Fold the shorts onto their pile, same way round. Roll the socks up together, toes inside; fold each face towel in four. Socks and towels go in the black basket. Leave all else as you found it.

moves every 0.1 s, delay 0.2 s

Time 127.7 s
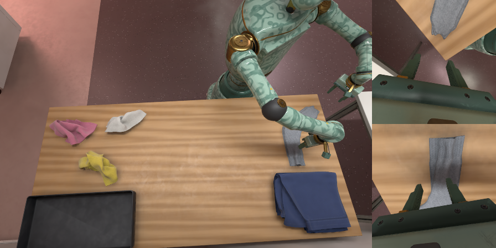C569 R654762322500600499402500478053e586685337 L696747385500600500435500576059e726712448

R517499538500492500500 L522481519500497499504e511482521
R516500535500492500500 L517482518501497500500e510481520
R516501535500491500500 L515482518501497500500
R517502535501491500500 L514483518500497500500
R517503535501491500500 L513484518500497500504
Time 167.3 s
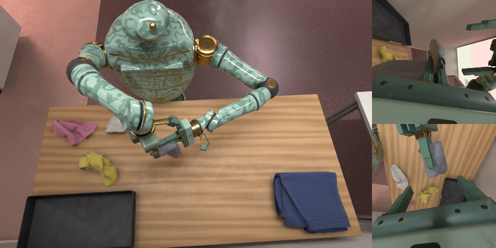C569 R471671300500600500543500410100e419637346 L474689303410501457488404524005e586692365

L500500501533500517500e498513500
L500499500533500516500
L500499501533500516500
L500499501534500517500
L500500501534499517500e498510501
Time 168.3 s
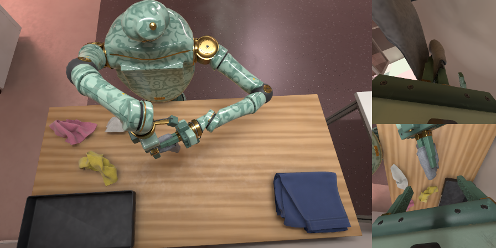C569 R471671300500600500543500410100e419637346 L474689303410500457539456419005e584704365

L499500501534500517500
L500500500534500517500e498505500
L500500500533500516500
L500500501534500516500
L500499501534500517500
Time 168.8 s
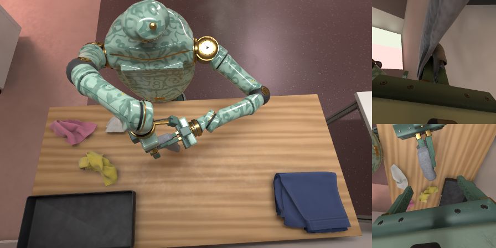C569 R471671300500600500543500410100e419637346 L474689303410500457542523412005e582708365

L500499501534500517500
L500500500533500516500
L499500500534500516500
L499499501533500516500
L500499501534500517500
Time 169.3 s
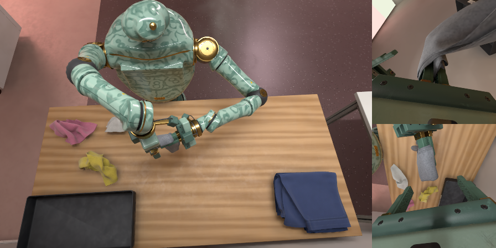C569 R471671300500600500543500410100e419637346 L474689303410500457526580445005e581712365

L500499501531499516500
L500500500525500512500
L500500501517500508500
L500500501
L499499501502500501500
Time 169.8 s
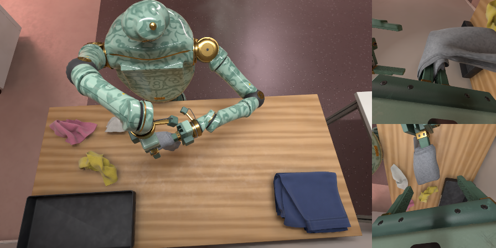C569 R471671300500600500543500410100e419637346 L474689303410500457502600495005e579716365

hold
hold
hold
hold
hold
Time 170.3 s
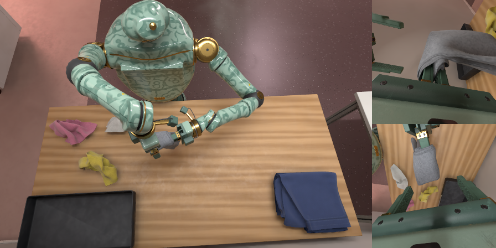C569 R471671300500600500543500410100e419637346 L474689303410500457500600499005e579717365

hold
hold
hold
hold
hold
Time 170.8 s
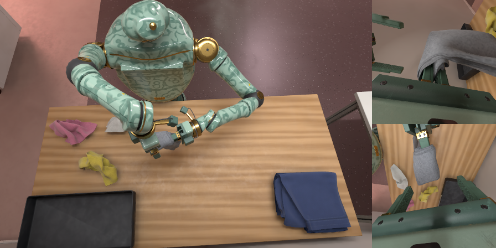C569 R471671300500600500543500410100e419637346 L474689303410500457500600499005e579717365

hold
hold
hold
hold
hold
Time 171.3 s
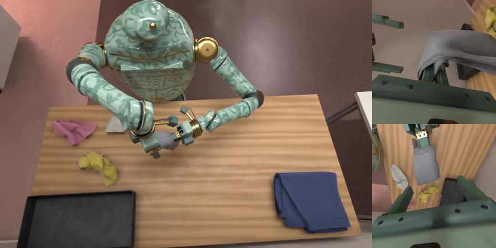C569 R471671300500600500543500410100e419637346 L474689303410500457500600499005e579717365

hold
hold
hold
hold
L499500501502500500500e502496499
L496501503505501501500e502492497
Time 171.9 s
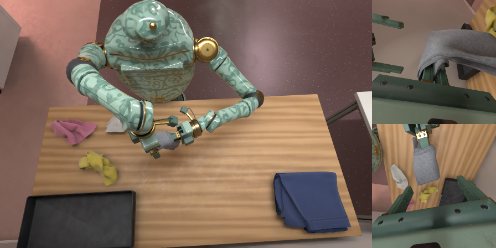C569 R471671300500600500543500410100e419637346 L474689303410500457500600499005e579717365

L491503505508502502500e502489495
L487506507512503502500e501484493
L486509509516504501500e502479492
L487513510520504501500e503474492
L488516509524502501500e503470492
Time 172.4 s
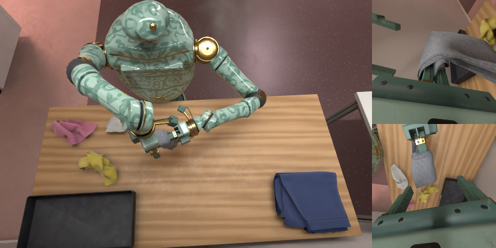C569 R471671300500600500543500410100e419637346 L470691305408504460498599513005e579712363

L492519508527500501500e504467494
L497521507528498501500e504465497
L504522504529495501500e505464500
L510522501529493501500e504464502
L515521499529491501500e505466505
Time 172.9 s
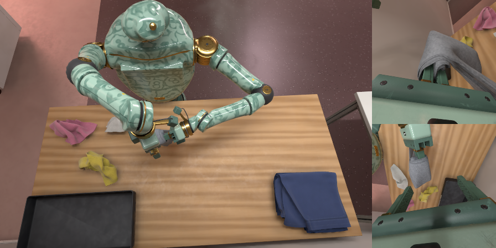C569 R471671300500600500543500410100e419637346 L466702309408519466496583556005e581697360

L518518497527489501500e505469507
L520515496524488502500e505474508
L520512495521489503500e504477508
Re499499500 L518509496517490503500e503480508
Re500501500 L515507497512492502500e502485506
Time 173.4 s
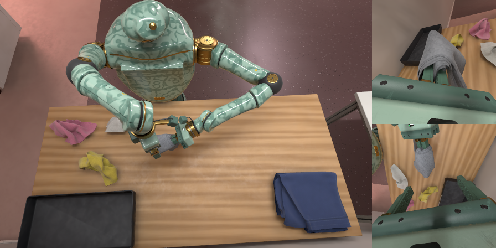C569 R471671300500600500543500410100e419637346 L475712307414533462480547586005e584680363

L510504498508494501500e502492503
L505501499e501496502
L501500500502499500500
hold
L499499500500500500500
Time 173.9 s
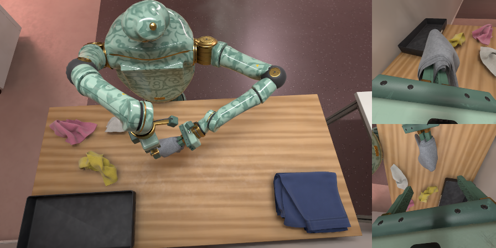C569 R471671300500600500543500410100e419637346 L481715306417537458470532590005e585674366

hold
hold
L500500501
hold
hold
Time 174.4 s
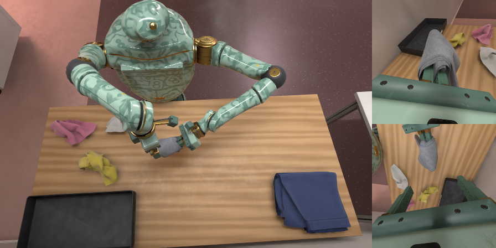C569 R471671300500600500543500410100e419637346 L480714306417538458470532590005e585673366

hold
L500499501
hold
hold
hold
hold
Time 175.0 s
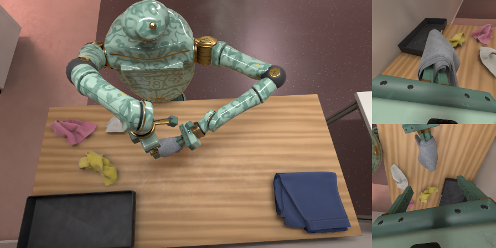C569 R471671300500600500543500410100e419637346 L481715306417538458470532590005e585673366

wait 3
L499500501501499501500
Re500500501 L499500501504499501500e499496499
L499500502506498501500e497489499
Re499499500 L499499503507498501500e494482498
Re499501499 L498500503506498502500e491476497
Re500503499 L499500502507497502500e490476498
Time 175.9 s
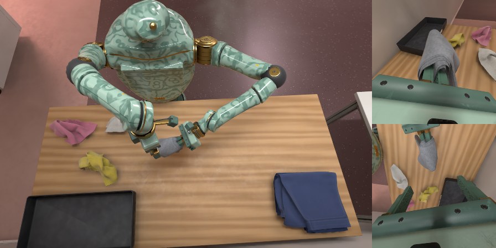C569 R471671300500600500543500410100e419637346 L480715306417539459468528591005e584672366

L500499501510495502500
L500499502515494503500
L499499503518492505500e498498500
L499500503521491508500e496493500
L498499502523490509500
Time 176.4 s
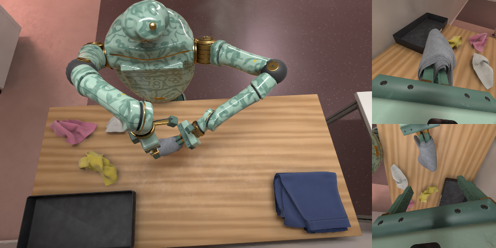C569 R471671300500600500543500410100e419638346 L480715307419543460460510591005e582664365

L498499501525489510500
L499498500525488512500e498498499
L500499500524487513500
L501499499522487513500
L501499498519488513500
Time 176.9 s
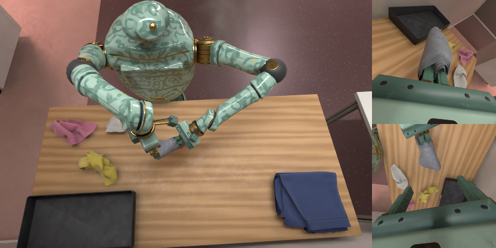C569 R471671300500600500543500410100e419638346 L480715307419545463446466577005e580661365

L501499498516490512500
L501500498514491510500
L501500498511492509500
L501500499508494507500
L502500500505496505500
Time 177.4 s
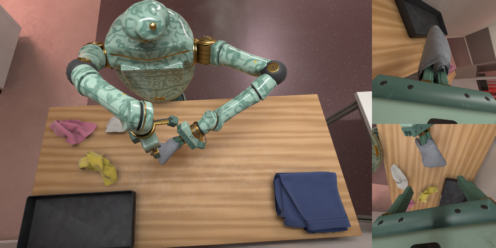C569 R471671300500600500543500410100e419638346 L480714306417540461444432548005e582665365

L501499500
hold
hold
hold
hold
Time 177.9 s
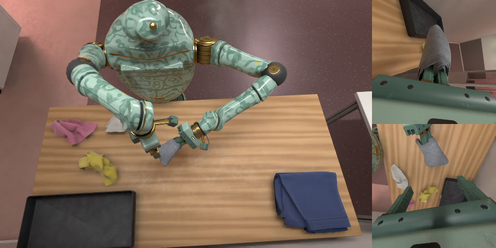C569 R471671300500600500543500410100e419638346 L480714306417537459447425539005e583668366

hold
hold
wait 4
L500500501505497503500
L500500501511495506500
L500499501517492509500
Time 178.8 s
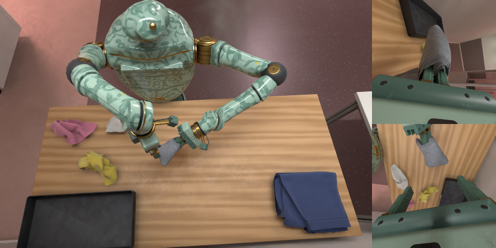C569 R471671300500600500543500410100e419638346 L480715306417537459447425539005e583668365

L500499500522490511500
L500500500524489512500
L500500500524489512500
L500499501523490512500
L499499501523490512500
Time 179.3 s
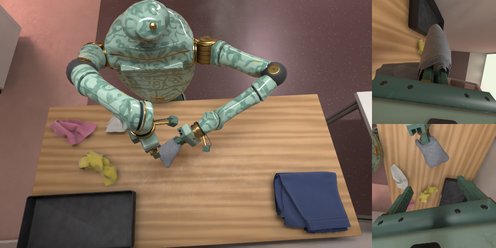C569 R471671300500600500543500410100e419638346 L481715306417537458457410504005e583668366

L500499501523489512500
L500500501524489512500
L500500501524489512500
L500499500523490512500
L500499500523490512500
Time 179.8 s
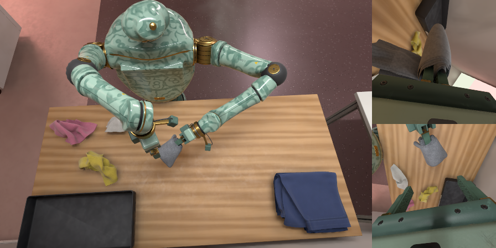C569 R471671300500600500543500410100e419638346 L481715306417538458481411458005e583668366

L500499500524489512500
L499499501524489512500
L499500501524489512500
L500500501524489513500
L500499501522490512500
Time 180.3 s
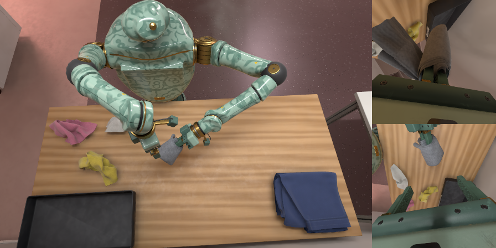C569 R471671300500600500543500410100e419638346 L480715306417538458510437423005e583667365

L500499501518492510500e496493501
L500499500513494507500
L500499500507496503500
L500500501503498501500e500500501
hold
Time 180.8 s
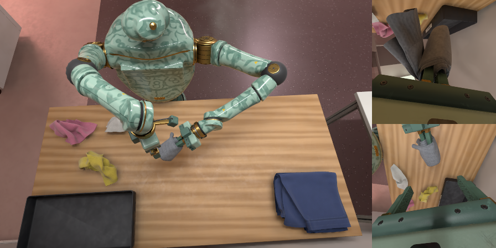C569 R471671300500600500543500410100e419637346 L480714306417537459533473410005e583666365

hold
R499499501
Le499499500
Le499497500
Re500500500 Le505515501
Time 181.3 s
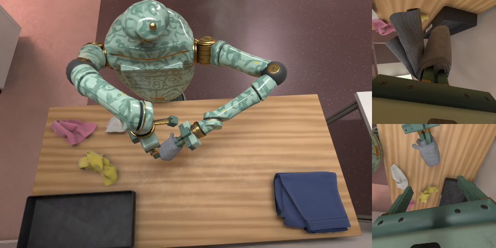C569 R471671300500600500543500410100e419638346 L480715306417538459534475409005e583667365

hold
hold
hold
hold
hold
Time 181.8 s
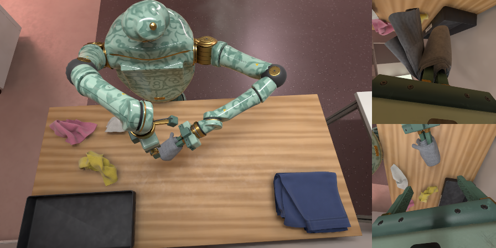C569 R471671300500600500543500410100e419638346 L480714306417538458534475409005e584671366

hold
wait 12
L499501500503499501500e499503499
L497502501505499502500e499504498
L495502502505500503500e497497496
Re499499500 L496501502504500502500e492484496
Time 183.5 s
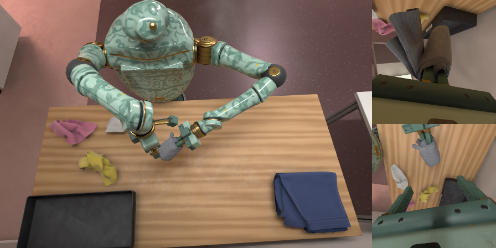C569 R471671300500600500543500410100e419638346 L480715306417538458534475409005e584672366

Re501500500 L498501501504498502500e489474496
L497504500512495506500
L494507499523491512500
L492510499530489516500
L494510499532488519500
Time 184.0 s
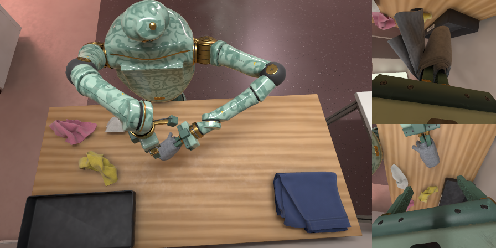C569 R471671300500600500543500410100e419637346 L478716306416538460539490409005e581666363

L496509498532488522500
L499508496530488523500
L502508495525488521500
L503507496521489518500
L503507496516492515500
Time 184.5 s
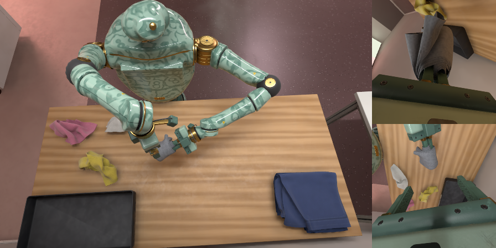C569 R471671300500600500543500410100e419637346 L475721305412530462548554431005e583685362

L503507496512493513500
L504506497509494510500
L503504498507496507500
L502503499505497505500
L501502499502498503500
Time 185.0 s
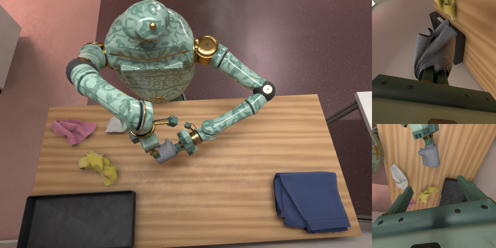C569 R471671300500600500543500410100e419637346 L477725302412518455539582458005e585700366

hold
hold
hold
hold
hold
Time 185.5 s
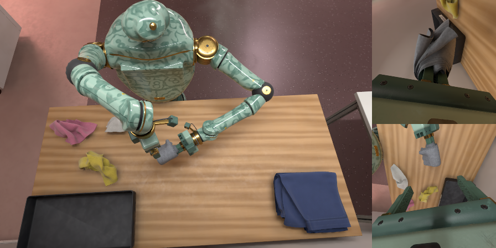C569 R471671300500600500543500410100e419637346 L478726301413516453536585462005e585704367

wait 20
R501506497502500500500
R502513493504499500503
R503520490506499501500
R504524489508499501500
R504526490508499501500
R503527492508499501500
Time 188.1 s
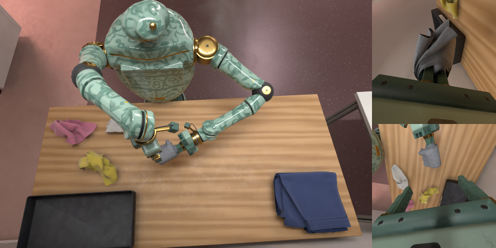C569 R471675298500600504544504410103e423642344 L478726301413516453536585462005e585704367

R502525495508498501500e534539496
R502517498505498500503e526530498
hold
R500500501500500500500
hold
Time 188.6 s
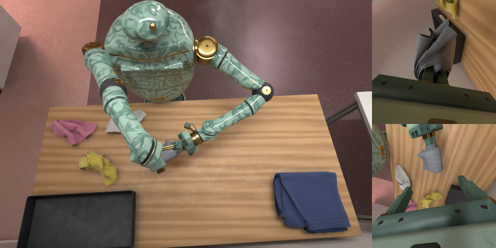C569 R474689293498598519547518413105e438659341 L478726301413516453536585462005e585704367

hold
L500500501501500501500
hold
hold
hold
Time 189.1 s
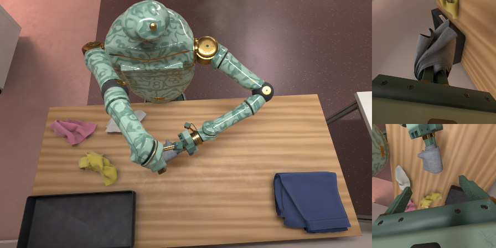C569 R474689293498598519547518413106e438659341 L478726301413515453535586462005e585704367

hold
R499506503501500500504e483487495
R500512507502500500500
R501516510503499499500 L499499500
R502520511503499500500
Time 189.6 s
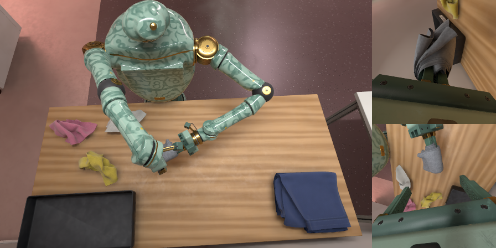C569 R474691294498598520547519414110e436657340 L478726302413515453535586463005e585704367

R502523511504499500500
R501524509504500500500
R500524506504500500500
R500524504504499500500
R499525502505499500500
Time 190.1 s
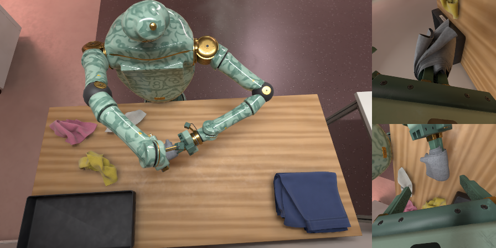C569 R474703299497596527547525416110e425656336 L478726301413515453535586463005e585704367

R499525500505499500500
R499525499505499500500
R499525499505499500500
R499525501
R499525503502500501500
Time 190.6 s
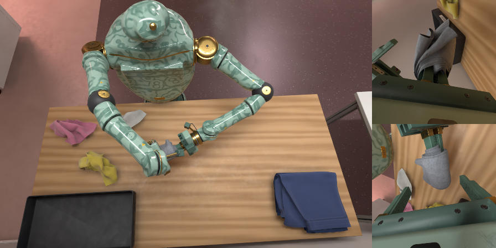C569 R474717299497593536549533419110e426664333 L478726301413515453535586463005e585704367

R499524506
R500522509
R499517509500500499500
R499512507
R500506504
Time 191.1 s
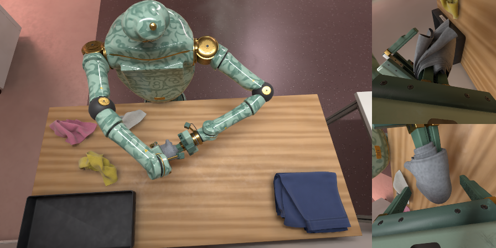C569 R474730302496592539549536420110e424671330 L478726301413515453535586463005e585704367

hold
R500499501
hold
R499499501500500500497
R500500500
R500500500500500500497
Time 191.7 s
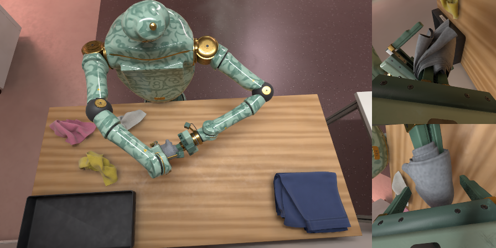C569 R473732303496592539549535420110e421672329 L478726301413515453535586463005e585704367

hold
R500499501500500500497
hold
R500499500500500500497
hold
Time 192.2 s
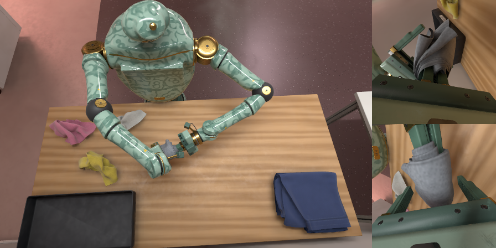C569 R473732303496592539549536420101e421673329 L478726301413515453535586463005e585704367

R500500500500500500497
hold
R500500501500500500497
hold
R500499500500500500497
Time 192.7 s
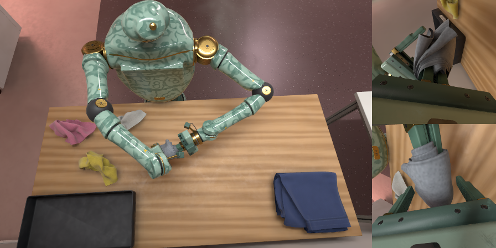C569 R473732303496592539549536420095e422673329 L478726301413515453535586463005e585704367

R500499500
hold
R500500501499500500497
hold
R500499500500500500497
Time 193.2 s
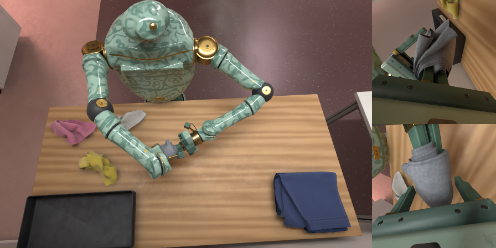C569 R474732303496592539549536420089e422673329 L478726301413515453535586463005e585704367

hold
R500500500500500500497
hold
R500499501500500500497
R500499501
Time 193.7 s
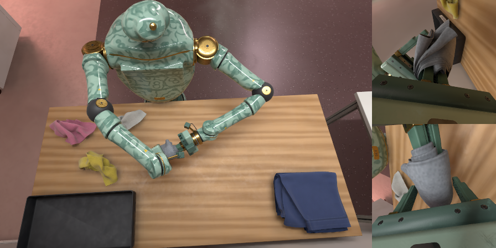C569 R474732303496592539549535420080e422673330 L478726301413515453535586463005e585704367

R500500500500500500497
R500500500
R500500500500500500497
R500499501
R500499501500500500497
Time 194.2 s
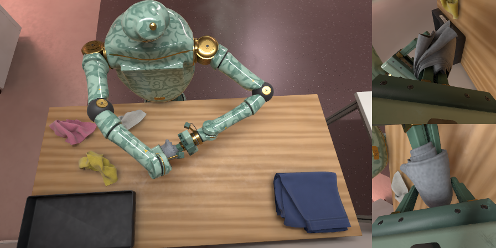C569 R474732302496592539549535420074e422673330 L478726301413515453535586463005e585704367

hold
R500500500500500500497
hold
hold
R499499501
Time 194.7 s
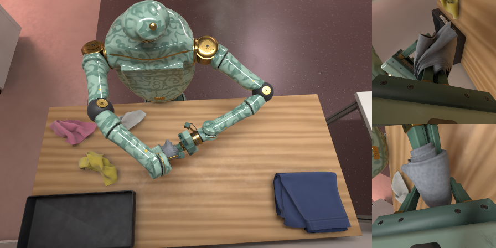C569 R474732302496592539549535420065e422673330 L478726301413515453535586463005e585704367

R499499501500500500497
R500499500500500500496
R501500500500500500497
hold
R500499501500500500497
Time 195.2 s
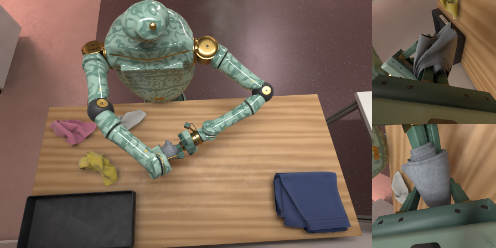C569 R474732302496592539549536420059e422673330 L478726301413515453535586463005e585704367

R499499501
R499499500500500500497
hold
hold
hold
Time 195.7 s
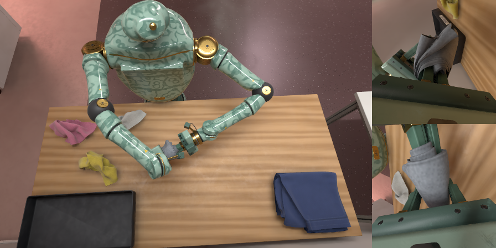C569 R474732302496592539549536420053e422673330 L478726301413515453535586463005e585704367

R500500501499500500497
R500500500499500500496
R500499500500500500497
hold
R500500501500500500497
hold
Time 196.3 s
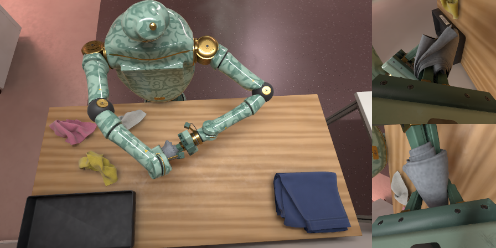C569 R474732302496592538549535420047e423673330 L478726301413515453535586463005e585704367

R500499501500500500497
hold
hold
hold
R500500500500500500497
